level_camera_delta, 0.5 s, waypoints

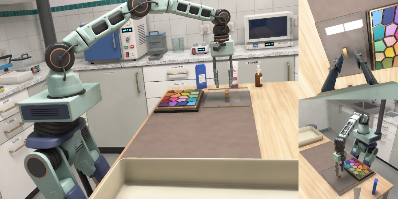R 291 349 1368, 0 100 0, -98 0 20, 42. Base. Camera 447, -3 27 96, 99 12 0

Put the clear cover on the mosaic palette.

R509502494500505499500
